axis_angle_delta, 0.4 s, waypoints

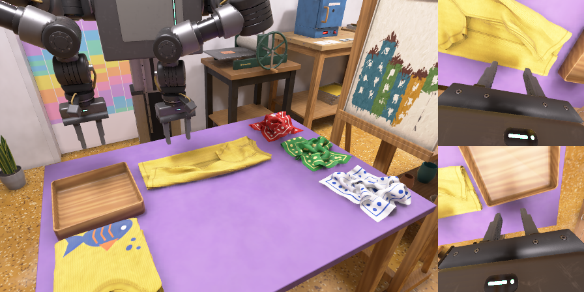R 406 -242 936, 0 0 -100, 12 -99 0, 40. L 401 5 900, 0 1 -100, 12 -99 -1, 55. Base. Camera 1167 -129 1335, -80 29 -52, 34 94 0

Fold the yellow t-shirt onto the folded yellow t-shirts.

right position: 0.1 -6.8 1.5; rotation: -0.71 0.63 -0.32 0.1
left position: 3.9 -9.7 -4.4; rotation: 0.52 0.75 -0.41 0.1
base: 0.0 0.0 0.0
